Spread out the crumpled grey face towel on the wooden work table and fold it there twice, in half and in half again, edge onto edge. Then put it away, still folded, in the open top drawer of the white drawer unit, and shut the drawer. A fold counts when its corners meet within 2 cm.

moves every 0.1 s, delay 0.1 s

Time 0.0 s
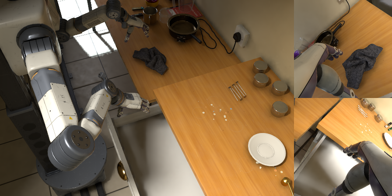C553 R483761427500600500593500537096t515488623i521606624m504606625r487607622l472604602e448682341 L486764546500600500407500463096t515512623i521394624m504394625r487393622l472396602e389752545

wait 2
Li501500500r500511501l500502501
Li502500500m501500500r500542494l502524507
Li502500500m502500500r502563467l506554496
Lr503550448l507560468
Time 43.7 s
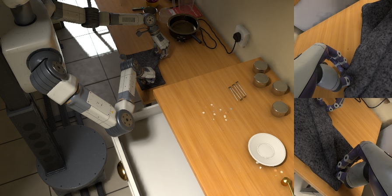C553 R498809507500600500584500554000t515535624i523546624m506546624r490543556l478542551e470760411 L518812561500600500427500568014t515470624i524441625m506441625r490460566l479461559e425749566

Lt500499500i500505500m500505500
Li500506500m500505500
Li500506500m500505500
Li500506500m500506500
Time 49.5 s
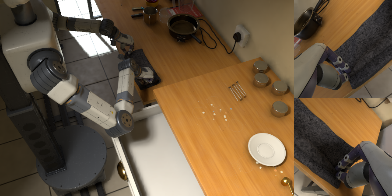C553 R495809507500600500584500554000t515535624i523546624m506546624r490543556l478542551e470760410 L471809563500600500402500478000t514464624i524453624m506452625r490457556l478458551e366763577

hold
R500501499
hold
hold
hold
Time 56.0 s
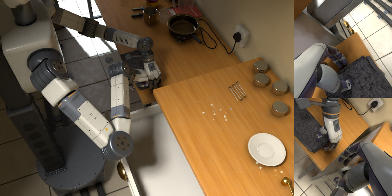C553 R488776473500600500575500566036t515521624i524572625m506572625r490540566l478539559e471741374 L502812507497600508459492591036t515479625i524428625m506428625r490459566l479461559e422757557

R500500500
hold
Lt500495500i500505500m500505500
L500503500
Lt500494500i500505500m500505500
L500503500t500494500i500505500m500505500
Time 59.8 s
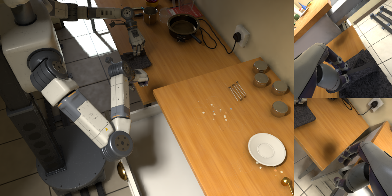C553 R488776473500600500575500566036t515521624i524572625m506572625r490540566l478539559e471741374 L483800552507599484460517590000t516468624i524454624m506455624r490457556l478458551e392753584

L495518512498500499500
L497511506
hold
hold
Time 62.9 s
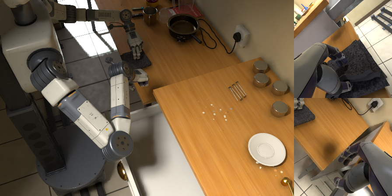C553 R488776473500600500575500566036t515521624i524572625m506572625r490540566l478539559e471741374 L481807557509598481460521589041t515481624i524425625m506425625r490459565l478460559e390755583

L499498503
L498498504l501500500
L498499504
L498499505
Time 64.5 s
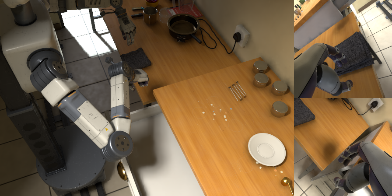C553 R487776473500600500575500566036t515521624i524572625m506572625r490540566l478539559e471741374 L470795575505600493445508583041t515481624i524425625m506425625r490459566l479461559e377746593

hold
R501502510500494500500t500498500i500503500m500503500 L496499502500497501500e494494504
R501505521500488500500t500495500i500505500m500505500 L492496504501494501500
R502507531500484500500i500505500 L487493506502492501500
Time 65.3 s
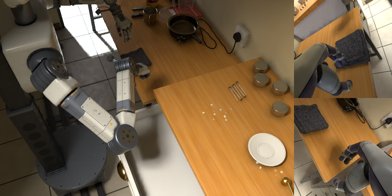C553 R488779488500600500554500584046t515517624i524577625m506577625r490540566l478539559e478743386 L463791578503600497433504574041t515481624i524425625m506425625r490459566l479461559e366739597

R502508536501481500500 L485492506502490501500
R501510536501481500500 L485493506502490502500
R501510535501481500500 L485493506501491502500
R501512534502481500500 L485494506501491501500
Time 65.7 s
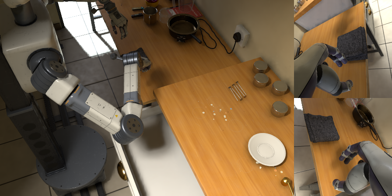C553 R489782499500600500534500594046t515517624i524577625m506577625r490540566l478539559e481744394 L458788581501600499425501566041t515481624i524425625m506425625r490459566l479461559e361734599

R501512532505482501500 L485495506500491500500
R500514531506482501500 L485495505500491500500
R500514531507482500500 L485495504500492500500
R500515531507482500500 L485496504500492500500
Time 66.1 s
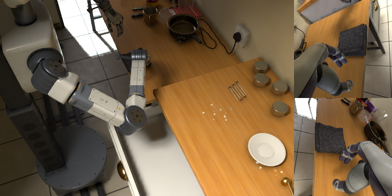C553 R489787512499600504510496599046t515517624i524577625m506577625r490540566l478539559e483744404 L453786583501600500417501556041t515481624i524425625m506425625r490459566l479461559e353727601

R500516531507482500500 L485496505500492500500
R500516531506482501500 L484497504500491500500
R500516531506482500500 L485496504500492500500
R500515530506483500500 L485497504500492500500
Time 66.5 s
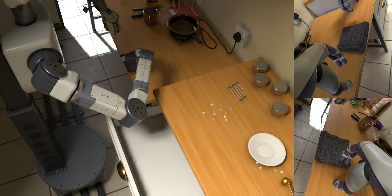C553 R489794526496599512483487598046t515516624i524577625m506577625r490540566l478539559e483746418 L446784585501600500411500546041t515481624i524425625m506425625r490459566l479461559e346714603

R500514527506484500500 L487497504499493500500
R500511523505486500500 L489497503500494500500
R500509518504489500500 L492498502500495500500
R500506511502493500500 L495498500
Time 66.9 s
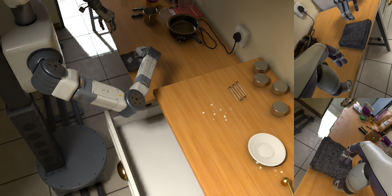C553 R489799536492598518464481591046t515516624i524577625m506577625r490540566l478539559e481748430 L441783586501600500407500538040t515481624i524425625m506425625r490459566l479461559e345702604

hold
hold
hold
R499509502
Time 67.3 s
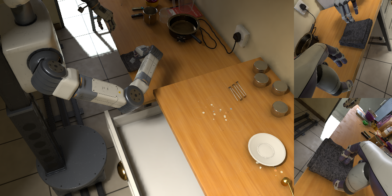C553 R489800538491598518460480590046t515516624i524577625m506577625r490540566l478539559e480748432 L441783586501600500407501536040t515481624i524425625m506425625r490459566l479461559e345700604

R498519503500499500500 L500500501
R497526504
R498526503
R499522501
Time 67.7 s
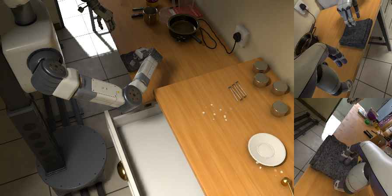C553 R488806539491598518460480589046t515516624i524577625m506577625r490540566l478539559e478750434 L440783586501600500407500536040t515481624i524425625m506425625r490459566l479461559e345700604

R499517500
R500510499
R500505500
hold
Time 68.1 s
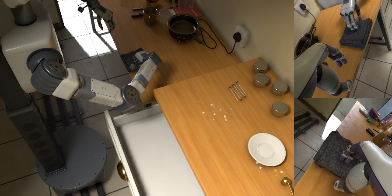C553 R488811539491598519460479589046t515517624i524578625m506577625r490540566l478539559e476753436 L440783586501600500407500536040t515481624i524425625m506425625r490459566l479461559e345700604

hold
R499504501t500505500i500495500m500495500
R499504502
R498504503i500495500m500495500
R498504503t500504500i500495500m500495500
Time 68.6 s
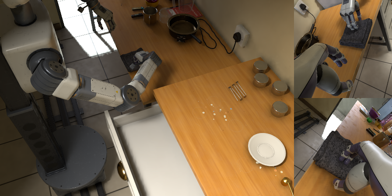C553 R488811539491598518460480589041t515519624i524575625m506575625r490540566l478539559e476753437 L440783586501600500407500536040t515481624i524425625m506425625r490459566l479461559e345700604

R498503503t500504500i500495500m500495500
Ri500495500m500495500
R499503502t500504500i500495500m500495500
R499503502t500504500i500495500m500495500
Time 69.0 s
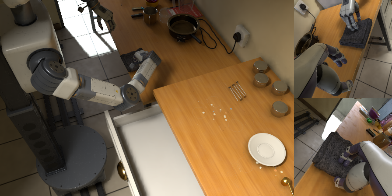C553 R487811541491598519460479589031t515523624i524569625m506569625r490540566l478539559e475753438 L440783586501600500407500536040t515481624i524425625m506425625r490459566l479461559e345700604

R499503502i500494500m500495500
R499503502t500504500i500494500m500495500
R499503502t500504500i500494500m500495500
R499504502t499505500i500493499m500495500
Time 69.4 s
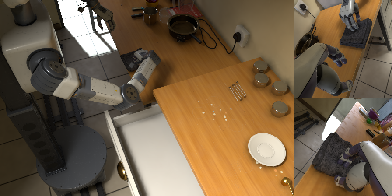C553 R487811542491598519460479589023t516526624i524564626m506564625r490540566l478539559e475753439 L440783586501600500407500536040t515481624i524425625m506425625r490459566l479461559e345700604

R499504502t499505500i500493499m500495500
R499504502t500505500i500493500m500495500
R499504501t500506500i500499500m500495500
R499505501t500507499m500495500
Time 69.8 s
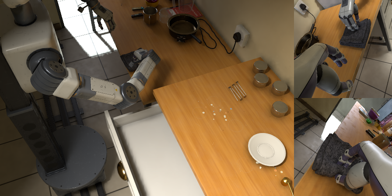C553 R486811543491598519460479589014t515529625i524558626m506558625r490540566l478539559e475753440 L440783586501600500407501536040t515481624i524425625m506425625r490459566l479461559e345700604

R499505501t500503499m500494500
Rt501512497i499493498m499496498
Rt502527490i497486495m499489494r500500497l500500498
Rt505541481i496480492m498483490l501500497
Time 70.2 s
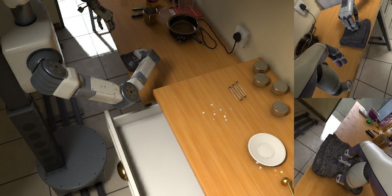C553 R486811544491598519460479589012t515530625i524557625m506556626r490540566l478539559e474752440 L440783586501600500407500536040t515481624i524425625m506425625r490459566l479461559e345700604

Rt505542478i496479490m499482489r500500497
Rr500500497l501501497
R500505498i495479490r500500497
Rm499481490r500500497l500500498
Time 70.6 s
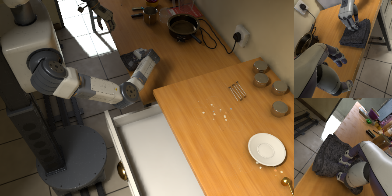C553 R486811544491598519460479589005t514535624i522556625m505556624r490540562l479539556e474752441 L440783586501600500407501536040t515481624i524425625m506425625r490459566l479461559e345700604

Rr500500497l500500498
Ri497478490l500501498
Rt505540478r500501498l500501498
R500503498m497481489r500501498e502496500 L500499500
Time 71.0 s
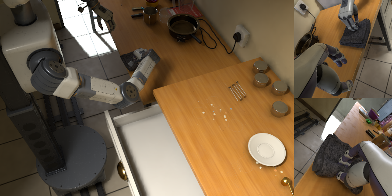C553 R486811544491598519460479589005t515535624i523556625m507555625r490540559l479540553e474752441 L440783586501600500407501536040t515481624i524425625m506425625r490459566l479461559e345700604

R500498498i496477489l500501499e502491500 L500493500e500493500
R501489498r499501499l500501499e501483500 L501485500e500485500
R501479499t506541478e500478499 L500476500e500476500
R500471499i495478490m498480489r500501499e502474498 L501469500e501470500
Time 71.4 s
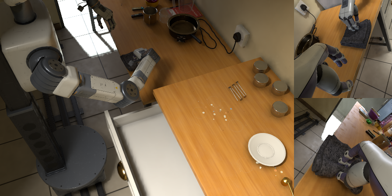C553 R486809544491598519460479589005t515535624i524554625m507555625r490541557l478541551e475749440 L440780586500600500407500536040t515481624i524425625m506425625r490459566l479461559e345698604

R499470500r500502499e502474499 L499471500e500470500
R500473500e501475499 L500475500e500474500
R500477501t506542477e500476500 L500477500e500477500
R500478501i496478489e500477500 L500478500e500478500
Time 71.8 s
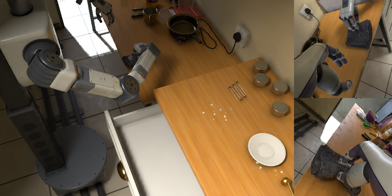C553 R486799543491598518460479589005t515534624i523554626m505554625r490543556l478542551e476740440 L441769586501600500407501536040t515481624i524425625m506425625r490459566l479461559e345687604

R500480500e499478501 L500480500e500481500
R500487500e497482502 L499488500e499489500
L500495500e499496499
hold
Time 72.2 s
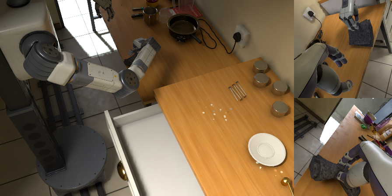C553 R486791543491598519460479589005t515534624i523554626m505554625r490543556l478542551e475732440 L441762586501600500407501536040t515481624i524425625m506425625r490459566l479461559e345679604

hold
hold
hold
R500499499
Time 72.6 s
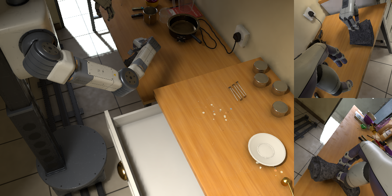C553 R486791544491598518460479589005t515534624i523554626m505554625r490543556l478542551e475731441 L441762586501600500407500536040t515481624i524425625m506425625r490459566l479461559e345680604

hold
Re491508502
Re483515504
Re479518506
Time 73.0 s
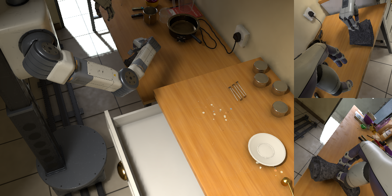C553 R486791544491598519460479589005t515534624i523554626m505554625r490543556l478542551e472734441 L441762586501600500407500536040t515481624i524425625m506425625r490459566l479461559e345680604

Re479517507
Re479515509
Re478514510
Re478512512
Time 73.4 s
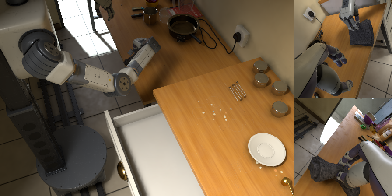C553 R486791544491598519460479589005t515534624i523554626m505554625r490543556l478542551e466738443 L441762586501600500407500536040t515481624i524425625m506425625r490459566l479461559e345680604

Re478511513
Re483508511
hold
hold
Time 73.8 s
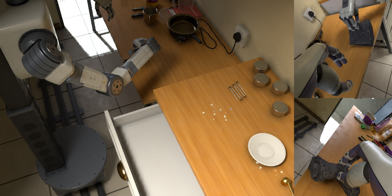C553 R486791544491598519460479589005t515534624i523554626m505554625r490543556l478542551e458743448 L441762586501600500407500536040t515481624i524425625m506425625r490459566l479461559e345680604

hold
R499482494e508500486
R497465487e512501476
R496450478
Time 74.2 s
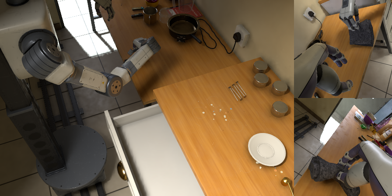C553 R486790543491598518460479589005t515534624i523554626m505554625r490543556l478542551e458743447 L441762586501600500407500536040t515481624i524425625m506425625r490459566l479461559e345680604

R495449472
R497453463499500500500e518497459
R498460455498501499500e522493451
R499469447497501499500e517494446
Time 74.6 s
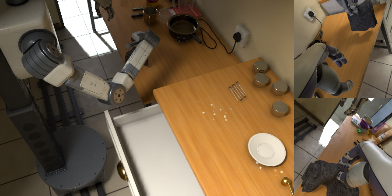C553 R484771533492598519460480589005t515534624i523554626m505554625r490543556l478542551e463744434 L441762586501600500407501536040t515481624i524425625m506425625r490459566l479461559e345680604

R499475442497502500500
R500480440497502500500
R500481440496502499500
R500481440496502499500
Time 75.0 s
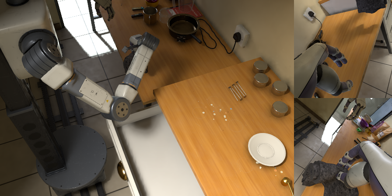C553 R484761512494599516462483591005t515534624i523554626m505554625r490543556l478542551e467742414 L441762586501600500407501536040t515481624i524425625m506425625r490459566l479461559e345680604

R500482440496502499500
R502484439
R504487438497501499500
R506490438
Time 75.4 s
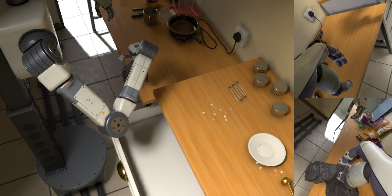C553 R484753486496599512464488592005t514534624i523554626m505554625r490543556l478542551e465737389 L441762586501600500407501536040t515481624i524425625m506425625r490459566l479461559e345680604

R507494437
R508497437499500501500e479482450
R509499437
R510501438
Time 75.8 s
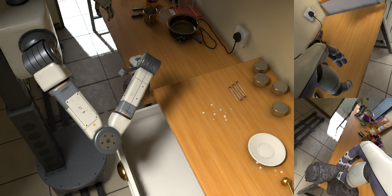C553 R487751466497599510464489593004t514534624i523553626m505554625r490543556l478542551e460732374 L441762586501600500407501536040t515481624i524425625m506425625r490459566l479461559e345680604

R510503438
R511511440
R511521445
R511535454
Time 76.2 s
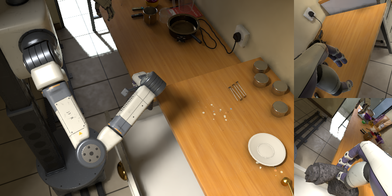C553 R491753440496599510464489593004t514534624i523553626m505554625r490543556l478542551e448721355 L441762586501600500407501536040t515481624i524425625m506425625r490459566l479461559e345680604

R511546462
R512550466
R514549464
R516545459
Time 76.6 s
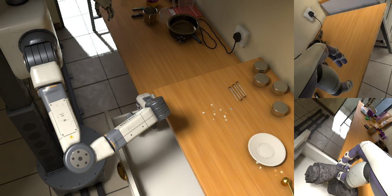C553 R495767426496599510464489593004t514534624i523553626m505554625r490543556l478542551e443721353 L441762586501600500407501536040t515481624i524425625m506425625r490459566l479461559e345680604

R517542456
R517540455
R517539456
R516539457500500500500
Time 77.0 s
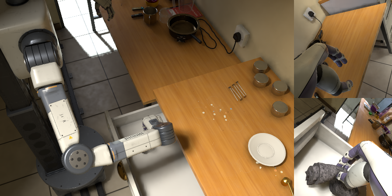C553 R501784410496599511464489593004t514534624i523553626m505554625r490543556l478542551e442724354 L441762586501600500407501536040t515481624i524425625m506425625r490459566l479461559e345680604

R516539458501500500500
R515536461503500501500
R514531466505500502500
R511525473506500502500
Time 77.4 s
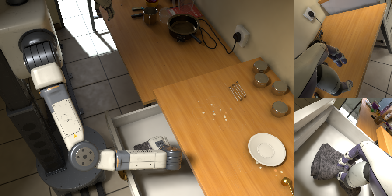C553 R508800393495599514464485592004t514534624i523554626m505554625r490543556l478542551e449729362 L441762586501600500407500536040t515481624i524425625m506425625r490459566l479461559e345680604

R508519480504500502500
R504511489502500501500
R502504495
hold
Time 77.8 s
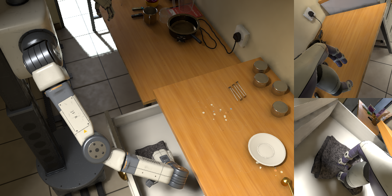C553 R510806386492598520465479591004t514535624i523554626m505554625r490543556l478542551e455730367 L441762586500600500407500536040t515481624i524425625m506425625r490459566l479461559e345680604

hold
hold
R501500498
R501500497t505535483i497484492m500486491r500499501l500500501
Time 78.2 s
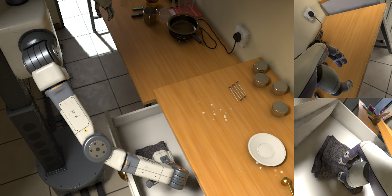C553 R510806386493598519465479591004t514535624i523554626m505554625r490543556l478542551e455730368 L441762586501600500407500536040t515481624i524425625m506425625r490459566l479461559e345680604

R502500496t502513495i500501498m501501498r500499502l501498503
R501500497t501491500i500515500m501516500r500496506l501497505
R501499497t500484500i500517499m501518500r500498505l500499504
R501499497t500482500i500518499m501517500r500499504l500499503
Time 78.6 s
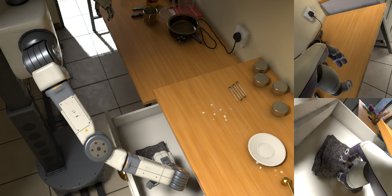C553 R511806385493598519465479591024t515528624i523566625m506568625r490540561l479539556e456730368 L441762586501600500407500536040t515481624i524425625m506425625r490459566l479461559e345680604

R502499496t500489500i500510500m500508500r500500502
R502500497t500497500i500503500m500501500r500500502l500500502
R502500497t500501500r500500502l501500502
R501497497i500498500r500500502
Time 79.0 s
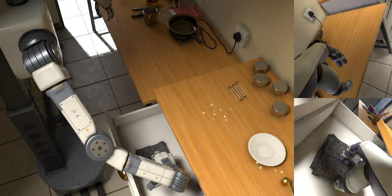C553 R511806383493598519465479591042t515518624i524575625m506575625r490540564l478539558e458729369 L441762586501600500407500536040t515481624i524425625m506425625r490459566l479461559e345680604

R500483497r500500502l501500502e494492487
R499468498500501500500l500500501e485487476
R498460499499504500500
R495463499498508500500
